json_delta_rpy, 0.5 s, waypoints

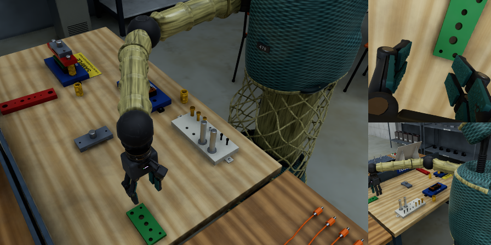R 886 149 900, -1 0 -100, 100 -8 -1, 63. Base. Camera 1162 624 1632, -50 -56 -67, -75 66 1

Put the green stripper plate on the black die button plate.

{"arm": {"position": {"x": 37.5, "y": 54.9, "z": -6.0}, "rotation": {"roll": -0.2, "pitch": -0.9, "yaw": 0.0}}}
